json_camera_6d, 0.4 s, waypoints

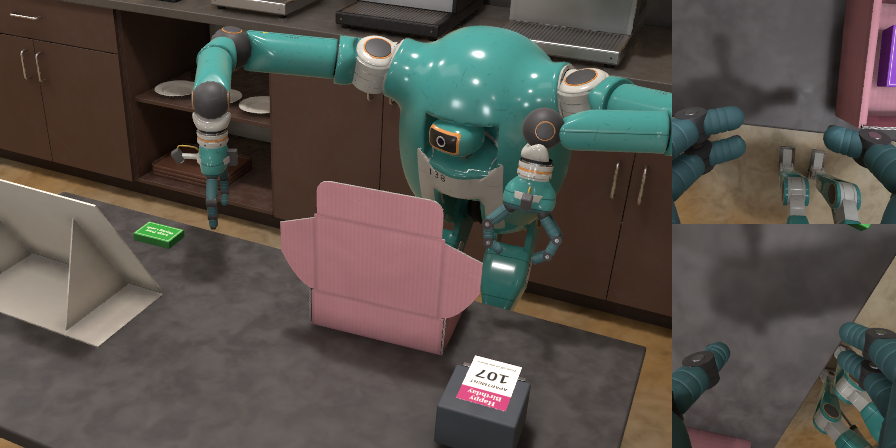R -243 -30 1701, -2 88 48, 0 -48 88, 81, tips 0 -50 146, 12 48 147, -12 49 147. L 326 59 1510, -14 96 25, -93 -22 30, 53, tips 0 36 132, 12 -34 134, -12 -34 134. Base. Camera 910, 1 -88 -48
{"right": {"position": [-0.243, -0.030, 1.701], "rotation": [-1.000, -0.019, -0.016, -0.005, -0.481, 0.877], "gripper": 0.081, "thumb": [0.000, -0.050, 0.146], "index": [0.012, 0.048, 0.147], "middle": [-0.012, 0.049, 0.147]}, "left": {"position": [0.326, 0.059, 1.510], "rotation": [-0.344, 0.191, -0.919, -0.928, -0.218, 0.302], "gripper": 0.053, "thumb": [0.000, 0.036, 0.132], "index": [0.012, -0.034, 0.134], "middle": [-0.012, -0.034, 0.134]}, "base": [0.000, 0.000, 0.000]}

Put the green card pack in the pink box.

{"right": {"position": [-0.379, -0.063, 1.765], "rotation": [-0.913, -0.214, 0.346, 0.407, -0.443, 0.799], "gripper": 0.081, "thumb": [0.000, -0.050, 0.146], "index": [0.012, 0.049, 0.147], "middle": [-0.012, 0.049, 0.147]}, "left": {"position": [0.326, 0.059, 1.510], "rotation": [-0.345, 0.195, -0.918, -0.928, -0.217, 0.302], "gripper": 0.053, "thumb": [0.000, 0.036, 0.132], "index": [0.012, -0.034, 0.133], "middle": [-0.012, -0.034, 0.133]}, "base": [0.000, 0.000, 0.000]}
